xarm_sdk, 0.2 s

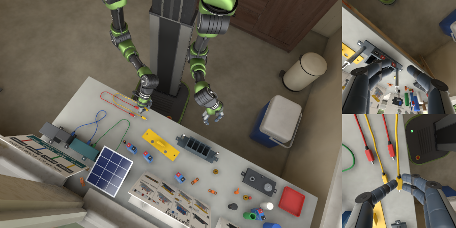R 343 10 819, 1 8 -100, -97 25 1, 7, tips 0 -11 141, 12 13 144, -12 12 145. L 322 400 941, 21 16 -97, -49 87 3, 34, tips 0 26 146, 12 -25 147, -12 -25 147. Base. Camera 842 241 2175, -36 -5 -93, -33 94 8
right.set_servo_cartesian([342.7, 10.4, 818.9, 179.7, 4.4, -104.4])
right.set_gripper_position(47)
right.move_thumb(0.0, -11.1, 141.3)
right.move_index(11.5, 13.5, 144.3)
right.move_middle(-11.5, 12.5, 144.5)
left.set_servo_cartesian([321.6, 399.6, 940.8, 178.0, 15.1, -151.1])
left.set_gripper_position(228)
left.move_thumb(0.0, 26.0, 145.8)
left.move_index(11.5, -24.9, 146.7)
left.move_middle(-11.5, -24.9, 146.7)
base.move(0.0, 0.0, 0.0)

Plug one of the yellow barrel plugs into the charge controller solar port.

right.set_servo_cartesian([377.1, -22.8, 890.8, 178.5, 4.6, -118.1])
right.set_gripper_position(0)
right.move_thumb(0.0, 3.6, 134.4)
right.move_index(11.5, -1.1, 138.2)
right.move_middle(-11.5, -2.0, 138.5)
left.set_servo_cartesian([321.8, 399.7, 940.7, 178.0, 15.1, -151.1])
left.set_gripper_position(232)
left.move_thumb(0.0, 26.3, 145.8)
left.move_index(11.5, -25.3, 146.8)
left.move_middle(-11.5, -25.3, 146.8)
